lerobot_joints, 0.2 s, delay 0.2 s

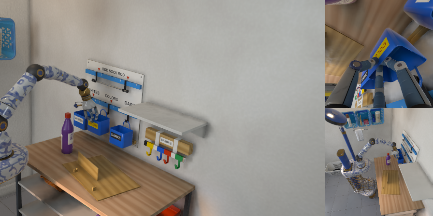R joints -13 42 -16 73 0 51 5, 681 -8 1015, 25 -18 -95, 97 -1 26, 0, tips 0 -9 146, 6 5 146, -5 5 147. Torso joints 567. Base. Camera -629 -1523 1759, 77 57 -30, 62 -78 11
{"j1.pos": -13.2, "j2.pos": 42.1, "j3.pos": -15.7, "j4.pos": 73.5, "j5.pos": -0.4, "j6.pos": 51.1, "j7.pos": 4.5, "grip.pos": 0, "thumb_x.pos": 0.0, "thumb_y.pos": -8.9, "thumb_z.pos": 146.5, "index_x.pos": 6.1, "index_y.pos": 4.7, "index_z.pos": 146.3, "middle_x.pos": -5.3, "middle_y.pos": 4.9, "middle_z.pos": 146.6, "t1.pos": 567.1, "forward.pos": 0.0, "left.pos": 0.0, "turn_left.pos": 0.0}

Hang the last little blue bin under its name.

{"j1.pos": -12.2, "j2.pos": 44.7, "j3.pos": -15.2, "j4.pos": 68.5, "j5.pos": 0.0, "j6.pos": 54.5, "j7.pos": 4.1, "grip.pos": 1, "thumb_x.pos": 0.0, "thumb_y.pos": 4.2, "thumb_z.pos": 139.9, "index_x.pos": -9.2, "index_y.pos": -5.6, "index_z.pos": 134.9, "middle_x.pos": 9.5, "middle_y.pos": -6.0, "middle_z.pos": 135.9, "t1.pos": 567.0, "forward.pos": -0.2, "left.pos": 0.0, "turn_left.pos": 0.0}
